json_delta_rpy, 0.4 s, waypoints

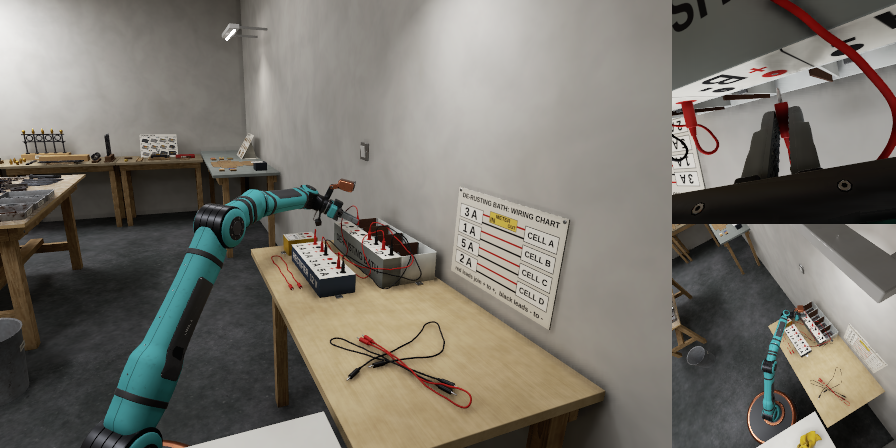R 1012 444 155, 77 -47 -43, 52 85 0, 10. Camera 77 -890 619, 51 81 -28, 85 -53 1

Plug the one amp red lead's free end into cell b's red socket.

{"arm": {"position": {"x": 0.2, "y": 0.3, "z": -13.5}, "grip": 0.00}}
